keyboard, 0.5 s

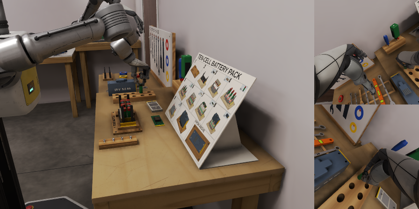R -94 374 1264, 0 100 0, 85 0 53, 4, tips 16 36 134, 17 64 135, 7 48 76, -11 43 67. L -151 123 1405, 0 100 0, -98 0 -21, 104, tips 9 10 133, 25 -112 135, 6 -113 135, -11 -113 131. Base. Camera 448, -1 36 93, 100 2 0

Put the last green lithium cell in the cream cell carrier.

R> a4 r40 s30 e2 x4 thumb -1 -10 3 index -2 9 4 middle 0 0 -4 ring 0 2 -5
